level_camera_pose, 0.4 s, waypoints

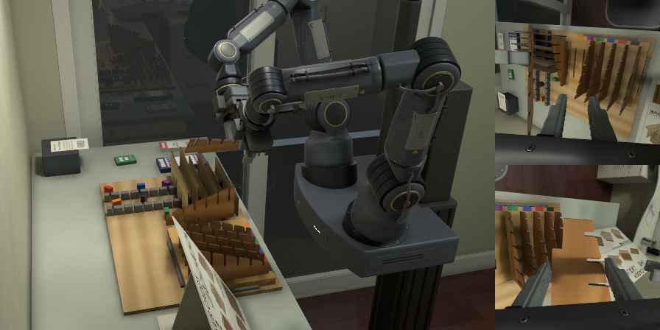R 3 673 1387, 20 72 -67, 37 -69 -63, 65. L 19 626 1234, -15 85 50, 25 53 -81, 26. Base. Camera 987, 2 47 88, 100 -4 0
R501668597520572433537431437065 L505657559485585550525553419026 B500500500

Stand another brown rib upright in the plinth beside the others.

R501668597520571433537431437056 L497655577479570568520571433026
